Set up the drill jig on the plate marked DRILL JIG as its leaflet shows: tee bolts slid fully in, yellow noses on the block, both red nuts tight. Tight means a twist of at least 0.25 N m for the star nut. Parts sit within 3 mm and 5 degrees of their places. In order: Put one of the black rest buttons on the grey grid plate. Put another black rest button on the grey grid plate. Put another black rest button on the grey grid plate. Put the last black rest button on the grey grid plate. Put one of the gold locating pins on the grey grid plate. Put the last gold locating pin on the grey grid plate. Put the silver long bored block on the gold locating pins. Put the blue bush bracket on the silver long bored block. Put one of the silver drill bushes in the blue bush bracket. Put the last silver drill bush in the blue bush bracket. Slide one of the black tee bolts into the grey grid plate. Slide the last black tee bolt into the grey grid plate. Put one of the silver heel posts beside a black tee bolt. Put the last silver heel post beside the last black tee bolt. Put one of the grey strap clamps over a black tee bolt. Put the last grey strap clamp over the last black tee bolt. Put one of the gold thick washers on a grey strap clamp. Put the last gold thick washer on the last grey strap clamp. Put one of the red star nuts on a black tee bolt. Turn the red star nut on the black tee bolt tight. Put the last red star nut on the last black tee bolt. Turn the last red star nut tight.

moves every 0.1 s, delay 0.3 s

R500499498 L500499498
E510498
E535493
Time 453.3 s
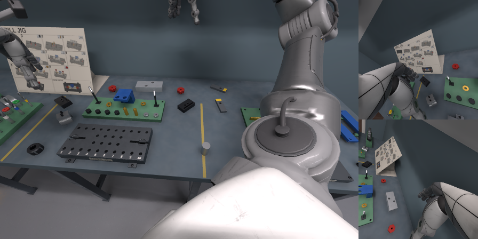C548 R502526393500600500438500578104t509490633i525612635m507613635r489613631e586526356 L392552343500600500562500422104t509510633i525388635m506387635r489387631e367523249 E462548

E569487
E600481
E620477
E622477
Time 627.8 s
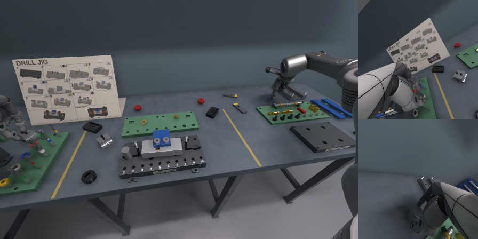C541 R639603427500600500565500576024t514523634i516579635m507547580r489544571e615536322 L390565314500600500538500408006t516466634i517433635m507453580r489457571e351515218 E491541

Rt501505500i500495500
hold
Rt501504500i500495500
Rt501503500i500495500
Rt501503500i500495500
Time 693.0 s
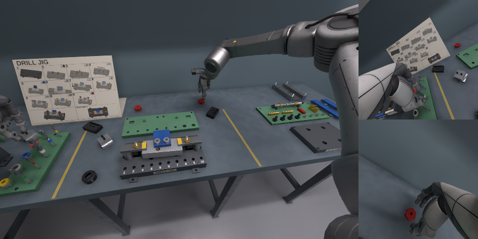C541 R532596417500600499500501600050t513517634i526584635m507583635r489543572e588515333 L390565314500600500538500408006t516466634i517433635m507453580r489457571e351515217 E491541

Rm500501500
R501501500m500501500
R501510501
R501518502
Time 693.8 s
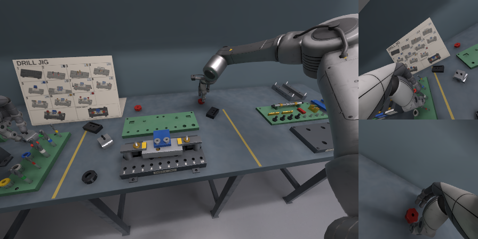C541 R532604420500600500501500600048t513519634i526583635m507583635r489544571e586519335 L390565314500600500538500408006t516466634i517433635m507453580r489457571e351515218 E491541

hold
Rt500502500i500498500m500498500
Rt501505500i500495500m500495500
Rm500495500
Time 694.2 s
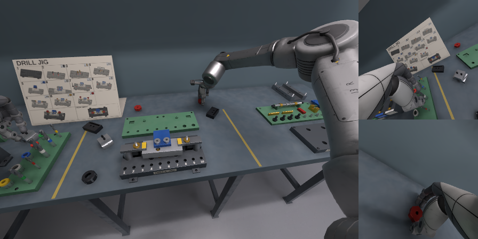C541 R532607420500600500502500600048t513519634i526583635m507583635r489544571e586520335 L390565314500600500538500408006t516466634i517433635m507453580r489457571e351515217 E491541

Rt501504500i500495500m500495500
Rt501504500i500495500m500495500
Ri500495500m500495500
Rt501504500i500495500m500495500
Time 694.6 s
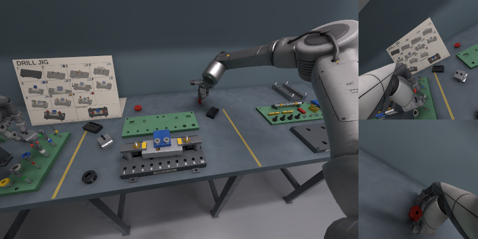C541 R532607420500600500502500600039t514523634i526579635m507578635r489544571e586520335 L390565314500600500538500408006t516466634i517433635m507453580r489457571e351515218 E491541

Rt500499500i500498500m500495500
Rt500501500i500499500m500499500
Rt501507499i499498499m500498499r500500499
Rt501513497i499495499m500497498r500500497
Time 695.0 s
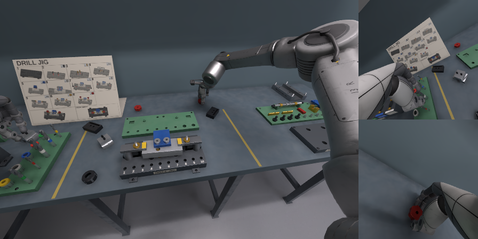C541 R532607420500600500502500600032t514525634i526574636m507573636r489544571e585520335 L390565314500600500538500408006t516466634i517433635m507453580r489457571e351515218 E491541

Rt501511498
Rt501510498i500494499m500495498r500500497
Rt500510498r500500497
Rt500510498r500500497
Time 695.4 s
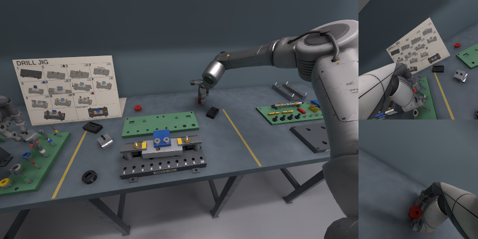C541 R532607420500600500502500600030t515527634i525574635m507573635r489544570e585520335 L390565314500600500538500408006t516466634i517433635m507453580r489457571e351515218 E491541

Rt500510498i499493499r500500497
Rt500511498r500501497
Rt501511498m500495499r500501497
R501495499t501512498i499493498r500501497
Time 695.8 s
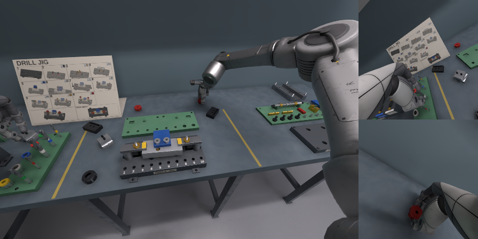C541 R532607420500600500502500600030t515527634i526573635m507572635r489544566e585520335 L390565314500600500538500408006t516466634i517433635m507453580r489457571e351515218 E491541

R501489499500499500500t501512498
R500476497500495500500t501512497r500501498
R499464493500491500500t501513497e510486492
R497457483500488500500t501514497i498493498m500494498r500501499
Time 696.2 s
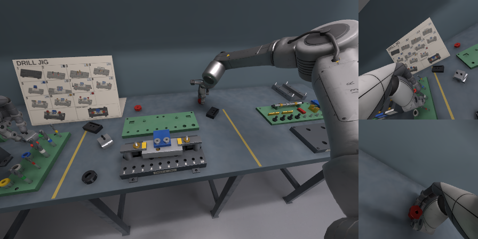C541 R532607420500600500502500600029t515527634i526573636m507572635r489545563e586520335 L390565314500600500538500408006t516466634i517433635m507453580r489457571e351515217 E491541

R494457473500486500500t501514497i498492498r500501499
R490466462500484500500t501514497
R487477454499484500500t501514497
R486487449499484500500t501514497
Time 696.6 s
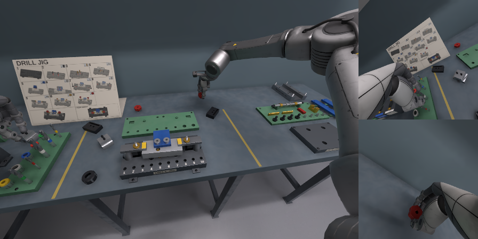C541 R530592415500600501488499599029t515527634i526573635m507572635r489546560e593511329 L390565314500600500538500408006t516466634i517433635m507453580r489457571e351515217 E491541

R486492447499484501500t501514497e517491485
R486495446499484501500t501514497
R486495446498484500500t501514497
R485495447498484500500t501514497
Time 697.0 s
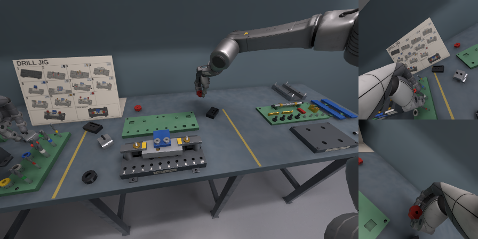C541 R526583399501600501468499595029t515527634i526573635m507572635r489546560e600507324 L390565314500600500538500408006t516466634i517433635m507453580r489457571e351515218 E491541

R485496447499484500500t501514497
R485496447499484500500t501514496e509496491
R485496446499483500500t501514496i499492498e506495492
R485495446498484500500t501514497e505496494
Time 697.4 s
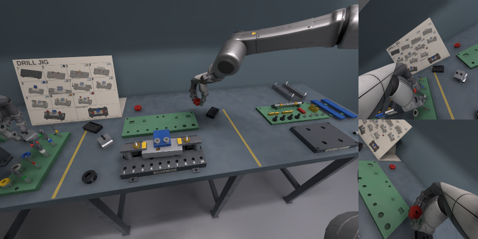C541 R519581374500600501445499583029t515527634i526573635m507572635r489546560e608503316 L390565314500600500538500408006t516466634i517433635m507453580r489457571e351515218 E491541

R485495447498484500500t500514497e504498496
R486495447499484500500t500514497e502496496
R487497449499485500500t500514497e499497498
R489499459499488500500t500514497e497498501
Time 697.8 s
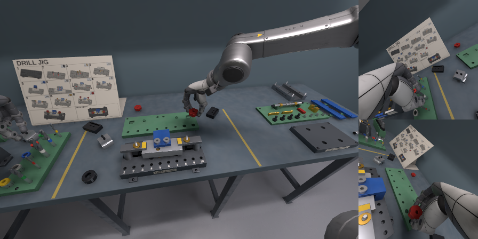C541 R513579355500600501429499570029t515527634i526573635m507572635r489546560e610501313 L390565314500600500538500408006t516466634i517433635m507453580r489457571e351515218 E491541

R492502471499492500500t500514497e496499503
R496503484t500514497e497500503
R499502494499499501500t500514497e499501502
Rt500514497
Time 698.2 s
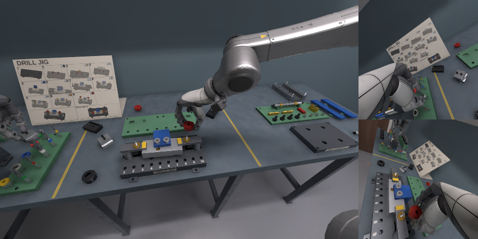C541 R507577335501600501416500554029t515527634i526573635m507572635r489546560e610499312 L390565315500600500538500408006t516466634i517433635m507453580r489457571e351515218 E491541

R501499499499500500500t500514497
Rt500514496
Rt500514496
R501500499t500514497
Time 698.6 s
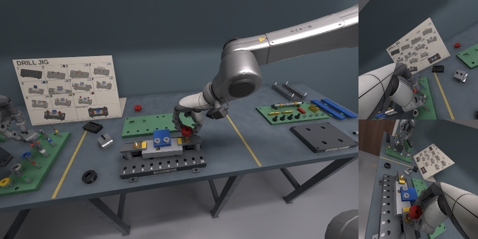C541 R506579331500600500414500551029t515527634i526573635m507572635r489546560e609499312 L390565315500600500538500408006t516466634i517433635m507453580r489457571e351515218 E491541

Rt500514497
R501501499t500514497
R501502499t500514497
R501504499t500514497
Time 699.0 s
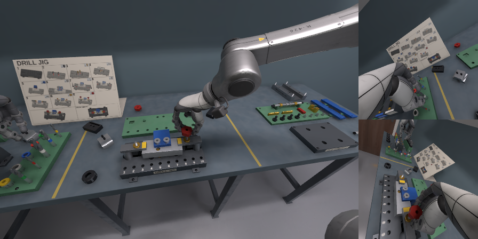C541 R506579331500600500414500551029t515527634i526573635m507572635r489546560e609499313 L390565315500600500538500408006t516466634i517433635m507453580r489457571e351515218 E491541

R501505499t500514497
R501505499t500514497
R501505499t500514497
R501505499t500514497
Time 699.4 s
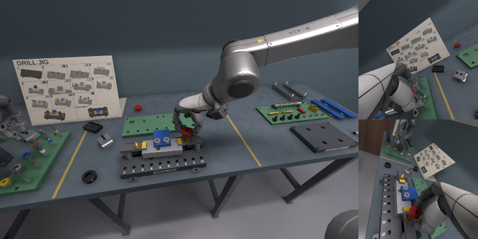C541 R506580331500600500414500551029t515527634i526573635m507572635r489546560e609499313 L390565315500600500538500408006t516466634i517433635m507453580r489457571e351515218 E491541

R501505499t500514496
R501504499t500514496
Rt500514496
Rt500514497
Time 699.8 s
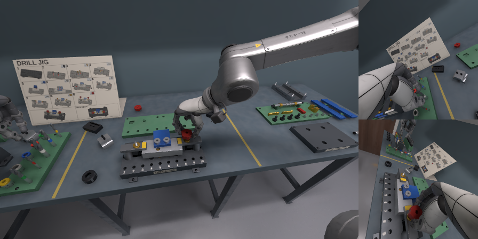C541 R506583331500600500414500551029t515527634i526573635m507572635r489546560e608500314 L390565315500600500538500408006t516466634i517433635m507453580r489457571e351515218 E491541

Rt500514497
Rt500514497
R501500499500504500500t500514497m499495498
R501500499500514500500t500514497
R501500498500527500500t500514496
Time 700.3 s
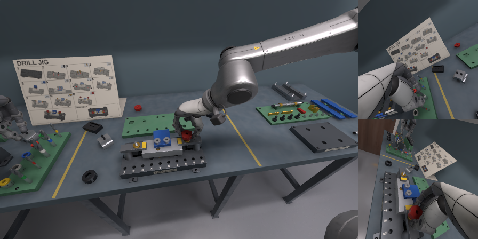C541 R506583331500600500414500551029t515527634i526573635m507571635r489546560e608500314 L390565315500600500538500408006t516466634i517433635m507453580r489457571e351515218 E491541

R501500498501541500500t500514497
R500500499501550499500t500514497
R500500500501554499500t500514497
R500500499501556499500t500514497
